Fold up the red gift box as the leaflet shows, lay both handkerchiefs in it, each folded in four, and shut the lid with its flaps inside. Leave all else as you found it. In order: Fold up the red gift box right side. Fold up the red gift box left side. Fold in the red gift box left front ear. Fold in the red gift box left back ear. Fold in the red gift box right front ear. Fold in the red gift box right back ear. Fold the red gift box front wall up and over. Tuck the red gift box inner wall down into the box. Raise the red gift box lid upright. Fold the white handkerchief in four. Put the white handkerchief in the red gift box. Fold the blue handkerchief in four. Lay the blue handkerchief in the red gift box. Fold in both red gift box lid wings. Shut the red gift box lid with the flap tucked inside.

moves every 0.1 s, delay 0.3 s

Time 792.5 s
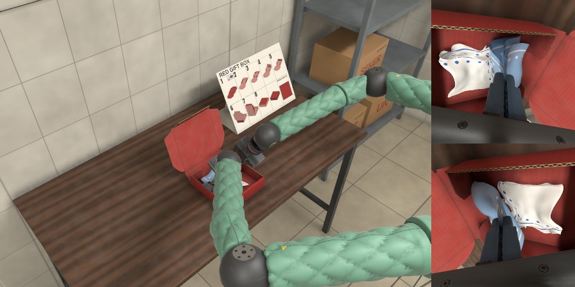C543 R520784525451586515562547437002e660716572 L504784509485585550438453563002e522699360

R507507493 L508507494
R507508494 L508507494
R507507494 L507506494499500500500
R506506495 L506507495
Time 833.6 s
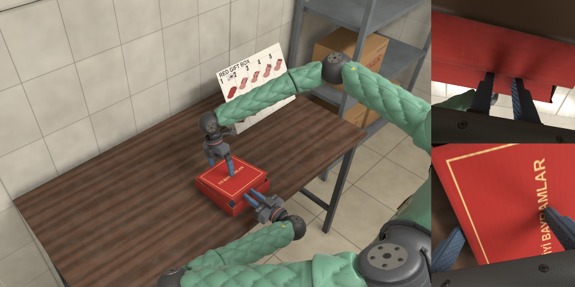C543 R508791524522595477566468431108e612690555 L531788493431500572428500431024e478751376

hold
L501499499
R501499499501500501500e492502496 L502498498
L504498497
R501500499 L505497496
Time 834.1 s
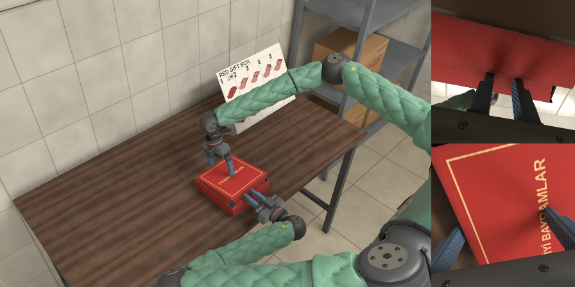C543 R508791524522595477566468431108e612691555 L531788493431500572428500431024e478751376

R502501499501500501500 L507498494
R502501499502500502500 L507497493
R502501499503500503500 L509496492
R502501499503500503500 L509494491e500500500
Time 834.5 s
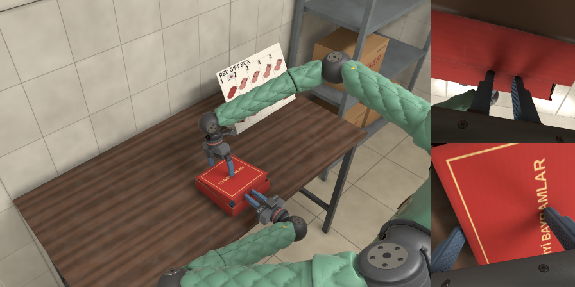C543 R507791524521595478566469431107e612689555 L532788492431500572428500431024e478752376

R502501499503500503500 L509494491e500499501
R501501499503500503500 L508493492e500499500
R501501499503500503500 L509492492
R501502499503500503500 L508491492
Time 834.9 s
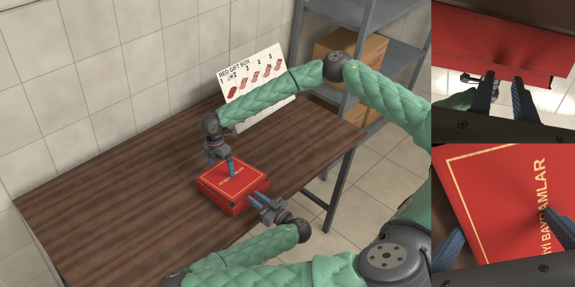C543 R508792523519596480567473431107e613688556 L535787489431500572428500431024e478753375

R501502499503500503500 L507491493
R501502500504500503500 L506490494
R502501500504500503500 L505490495
R502501500503500503500 L504491496e501505494
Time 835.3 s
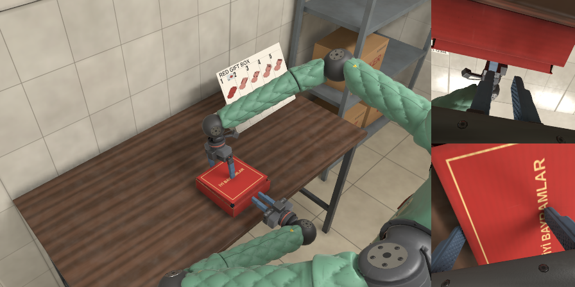C543 R508792523515597484568478430107e614687556 L538784486431500572428500431024e478753375

R502501500503500503500 L504493497e503509491
L503494498e504510491
R501501499502500502500 L502495499
L502497499
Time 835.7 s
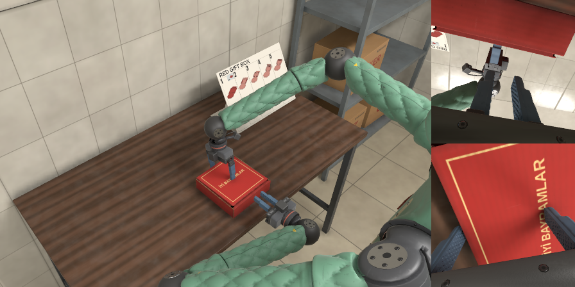C543 R508793523512599488568483429107e614686557 L540781484431500572428500431024e479753374

L502498499
hold
hold
hold
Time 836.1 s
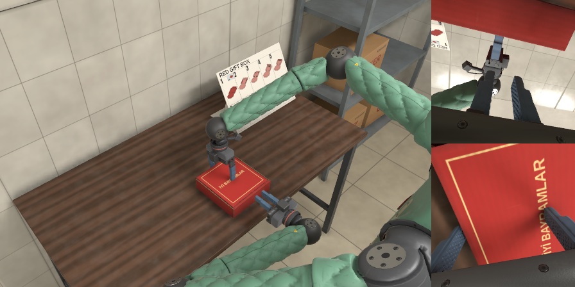C543 R508793523510599490569486429107e615686557 L541779483431500572428500431024e480756372

hold
R501501499
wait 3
R501499500
R501497500
R501495500501500501503
R500492500
R500489500
R500485501e497496498
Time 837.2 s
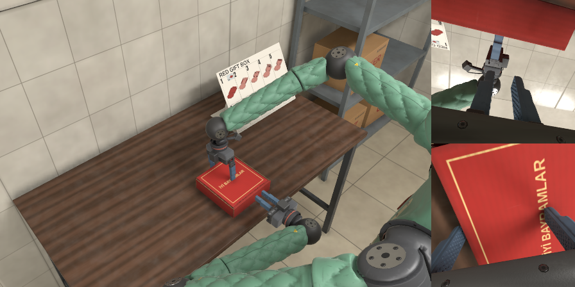C543 R508793523510599490569486429107e615686557 L541779483431500572428500431024e479756371

R500483501
R499480501
R499479501
R499478502
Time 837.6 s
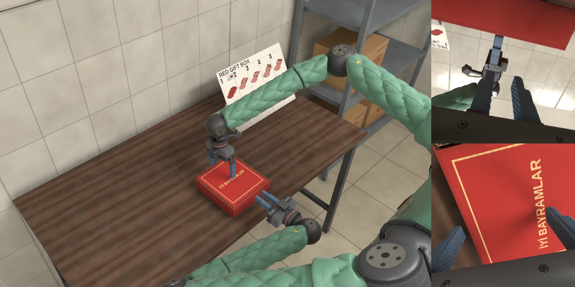C543 R508789524509599490569487428110e616683557 L541779483431500572428500431024e479756372

R499479502e497496498
R500483501e495495497
R500487501e494499497
R501493500
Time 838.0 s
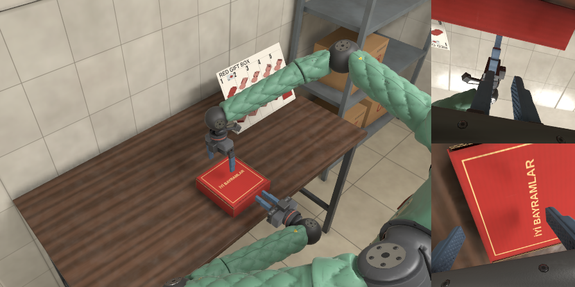C543 R507781524509599491569487429110e617679557 L541779483431500572428500431024e479756371

hold
R501498500
hold
R502497500 L502499499500500500513
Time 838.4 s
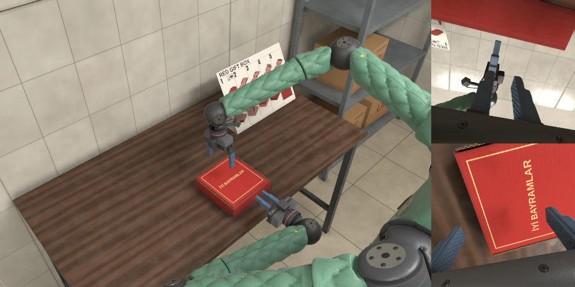C543 R506777525509599491569487429110e617676557 L541779483431500572428500431024e479756371

R508492503 L503497497499500498500
R514485506 L504496494497500497525
R519481508 L505495493497500497500
R521480508 L506495493497500497512
R523482509e518494507 L506495494497500497500
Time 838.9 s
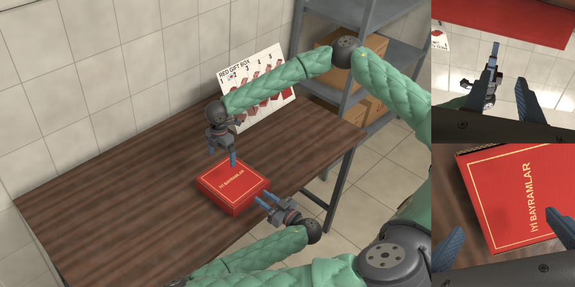C543 R508775526509599491569487428110e618676558 L541779483431502572428500431045e480756371

R524483510e517492506 L505495494496500497511
R525485510 L504495494496500497500
R526487510501500501500 L504495493497500497510
R526489509502500502500 L504496493497500497500
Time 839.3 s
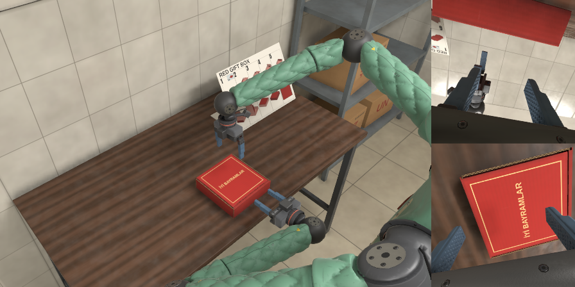C543 R516768529509599491569487428110e627671561 L543777480431508572428500431070e479757370

R526490509503500503500 L504496494497500497509
R527491509503500503500e524495506 L504496495498500497500e498497500
R528491509503500503500e524494505 L504496495498500498508
R528492508503500503500 L503496495498500498500
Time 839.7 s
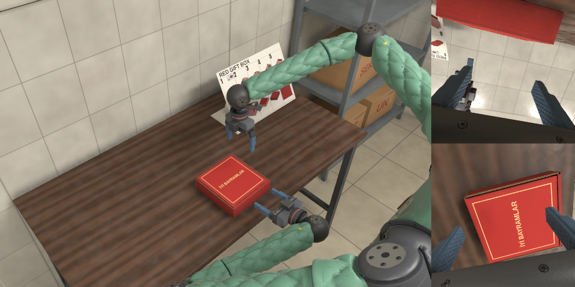C543 R527763534507599493569490428110e639667565 L544776478432515571428500431090e479756369

R528493508504500503500 L503497495498500498506
R528494508504500503500 L503497495498500498500
R527495507503500503500 L503497495498500498505
R526497506503500503500e523500503 L502497496
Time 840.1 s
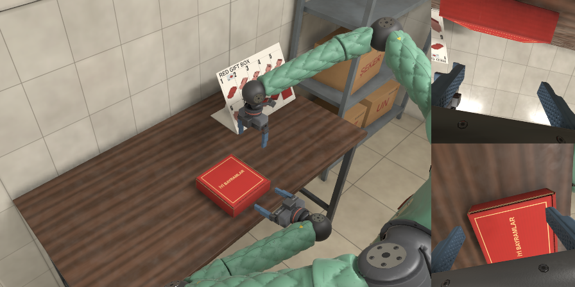C543 R538760538502600497569497428110e652664568 L546775476432520571428501431105e479756369

R524497505503500502500 L501498497499499499500
R515498503 L501498497
hold
R500499499
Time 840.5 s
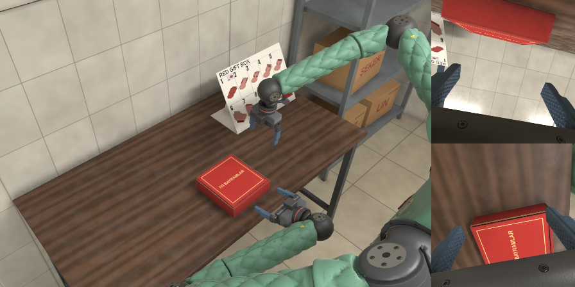C543 R549759541497600502569503428110e665663570 L547774474433523570428501431110e479756368

R500498498500500500500 L499499499
R500498498
hold
hold
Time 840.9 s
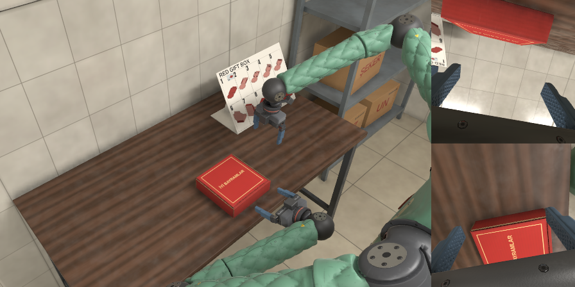C543 R551759542497600503569504428110e669662570 L547774474432524570428500430110e479756368

R500498498 L500499498
hold
R500498498
hold
hold
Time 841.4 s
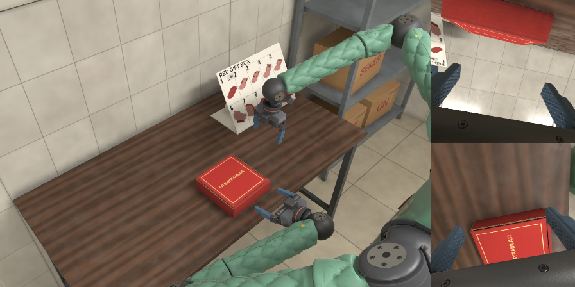C543 R552759542497600503569504428110e669662570 L547774474432524570428500430110e479756368

hold
hold
hold
hold
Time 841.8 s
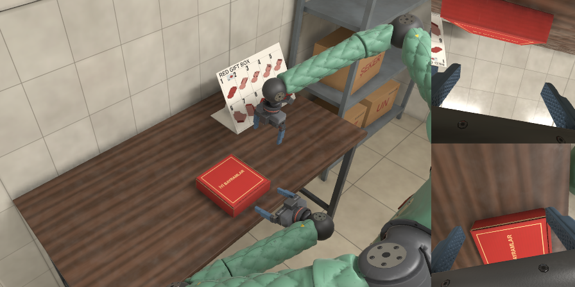C543 R551759542497600503569504428110e669662570 L547774474432524570428500430110e479756368

hold
hold
hold
hold
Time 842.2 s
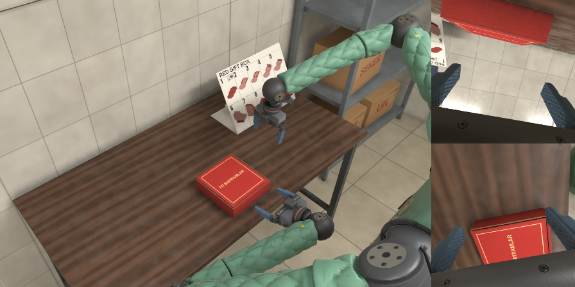C543 R551759542497600503569504428110e669662570 L547774474432524570428500430110e479756368

done
